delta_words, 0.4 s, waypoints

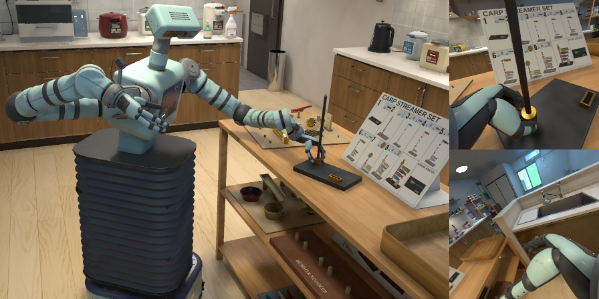R -151 389 1129, 85 39 35, 28 21 -94, 81, tips 13 -10 103, 18 89 104, 3 90 105. L 370 694 1567, 24 81 -53, -91 0 -41, 19, tips 13 -23 104, 20 -55 105, 5 -54 105. Base. Camera 732, 1 39 92, 100 -3 0

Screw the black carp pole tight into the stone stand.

R right 1 tipaway 0 L right 2 down 1 away 1 cw 49 tipleft 1 close 15t501483495i499509497m500507497 B500500500
